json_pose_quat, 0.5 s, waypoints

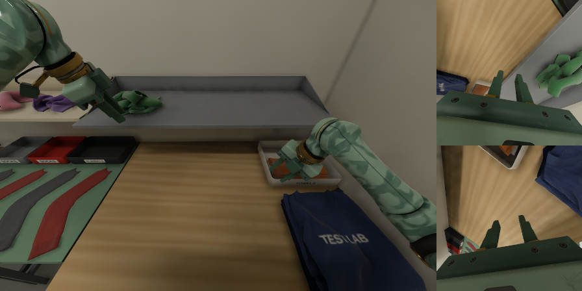R 464 -207 215, 23 31 -92, -65 -66 -38, 41. L 514 280 413, 30 -21 -93, 91 37 20, 26. Base. Head 0 40. Camera 142 0 610, 76 0 -64, 0 -100 0
{"right": {"position": [0.464, -0.207, 0.215], "rotation": [0.190, -0.909, 0.369, -0.048], "gripper": 0.041}, "left": {"position": [0.514, 0.280, 0.413], "rotation": [0.185, 0.560, 0.808, -0.001], "gripper": 0.026}, "base": [0.000, 0.000, 0.000], "head": [-0.001, 0.699]}

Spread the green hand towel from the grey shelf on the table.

{"right": {"position": [0.441, -0.210, 0.250], "rotation": [0.296, -0.800, 0.491, 0.178]}, "left": {"position": [0.562, 0.340, 0.417], "rotation": [0.206, 0.464, 0.860, -0.043]}}
